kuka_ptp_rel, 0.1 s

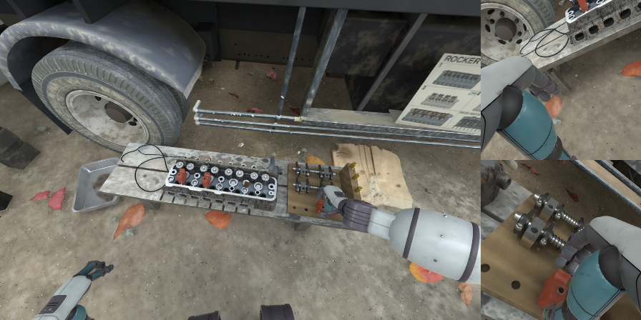R joints 36 68 -46 115 1 -51 86, 521 -402 400, 0 -1 -100, 97 -26 0, 59, tips 22 19 153, 34 98 155, 9 98 154. L joints -28 31 25 135 30 -37 10, 282 423 493, 0 0 -100, -100 0 0, 119, tips 21 13 152, 30 -130 154, 6 -130 154. Torso joints 252. Base. Head -6 55. Camera 258 -7 1188, 57 -6 -82, -10 -100 0

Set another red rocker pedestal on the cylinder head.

R: GRIP(57.9)
R: SET_middle({middle_x 0.0, middle_y -0.9, middle_z 0.0})
